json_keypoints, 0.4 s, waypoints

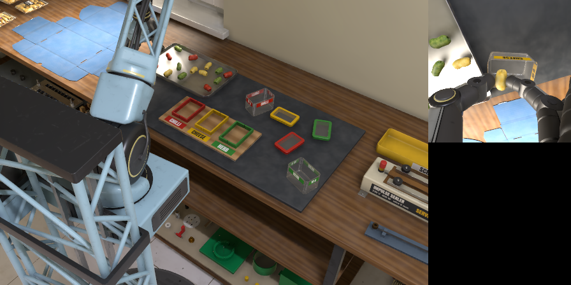R 662 392 101, -2 1 -100, -88 48 2, 15, tips 0 -19 176, 30 115 165, 0 19 178, -30 115 165. Base. Camera -445 -563 1119, 61 37 -70, 52 -86 0
{"arm": {"points": [665.1, 391.5, 220.6, 678.0, 384.0, 100.2, 646.9, 400.8, 101.0], "thumb": [0.0, -19.2, 175.8], "index": [30.3, 114.8, 165.4], "middle": [0.0, 19.5, 177.7], "ring": [-30.3, 114.8, 165.4]}, "base": [0.0, 0.0, 0.000]}

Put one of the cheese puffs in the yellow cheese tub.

{"arm": {"points": [665.2, 391.3, 219.9, 679.5, 383.2, 99.5, 645.8, 401.4, 100.3], "thumb": [0.0, -21.0, 175.9], "index": [30.3, 114.7, 165.8], "middle": [0.0, 21.6, 177.9], "ring": [-30.3, 114.7, 165.7]}, "base": [0.1, 0.0, 0.000]}
